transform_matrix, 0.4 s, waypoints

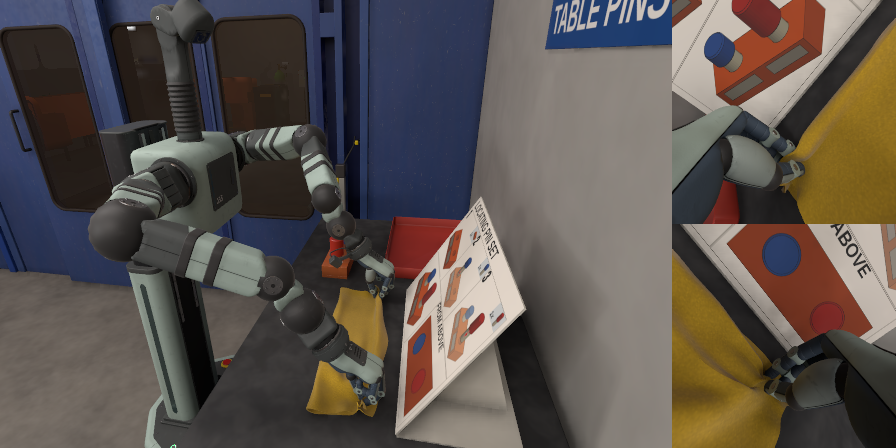R 566 -409 16, 1 0 -100, 100 1 1, 0, tips 13 35 104, 20 45 106, 4 45 106, -8 34 51. L 560 -98 15, 0 0 -100, -100 0 0, 0, tips 11 -30 105, 17 -42 106, 2 -41 105, -8 -34 49. Base. Camera 633 -906 557, -20 90 -40, 98 21 -3
right matrix: -0.012 1.000 0.007 0.566 1.000 0.012 0.005 -0.409 0.005 0.008 -1.000 0.016; gripper: 0.000; thumb: 0.013 0.035 0.104; index: 0.020 0.045 0.106; middle: 0.004 0.045 0.106; ring: -0.008 0.034 0.051
left matrix: -0.002 -1.000 -0.002 0.560 -1.000 0.002 -0.003 -0.098 0.003 0.002 -1.000 0.015; gripper: 0.000; thumb: 0.011 -0.030 0.105; index: 0.017 -0.042 0.106; middle: 0.002 -0.041 0.105; ring: -0.008 -0.034 0.049
base: 0.000 0.000 0.000

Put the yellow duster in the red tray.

right matrix: -0.011 1.000 0.003 0.557 1.000 0.011 0.005 -0.408 0.005 0.003 -1.000 0.051; thumb: 0.015 0.050 0.097; index: 0.018 0.035 0.102; middle: 0.004 0.035 0.101; ring: -0.008 0.035 0.047
left matrix: -0.002 -1.000 -0.005 0.552 -1.000 0.002 -0.001 -0.099 0.001 0.005 -1.000 0.050; thumb: 0.014 -0.049 0.097; index: 0.016 -0.031 0.101; middle: 0.004 -0.032 0.101; ring: -0.008 -0.035 0.048
